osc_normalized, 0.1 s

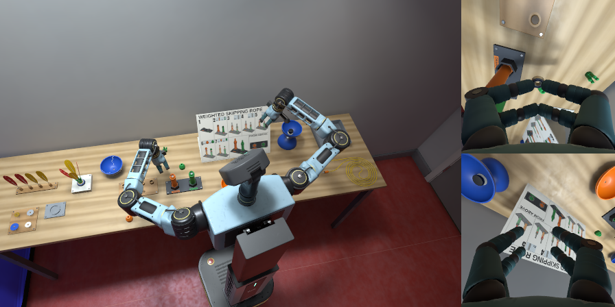R 492 -346 322, 24 10 -97, -39 92 0, 42, tips 19 -29 131, 19 29 131, -19 29 131, -19 -29 131. L 551 226 125, 2 -20 -98, 100 6 0, 8, tips 19 11 108, 19 -12 109, -19 -6 105, -19 6 105. Base. Camera -336 275 1541, 49 -25 -84, -39 -92 4

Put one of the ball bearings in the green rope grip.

[0.000, 0.000, 0.000, 0.000, 0.000, 0.000, 0.25, 0.000, 0.000, 0.000, 0.000, 0.000, 0.000, 0.000, 0.000, 0.000, 0.000, 0.000, 0.000, -0.070, -0.127, 0.039, -0.025, -0.007, 0.057, 1.00, 0.000, 0.000, 0.000, 0.000, 0.000, 0.000, 0.000, 0.000, 0.000, 0.000, 0.000, 0.000, 0.000, 0.000, 0.000]
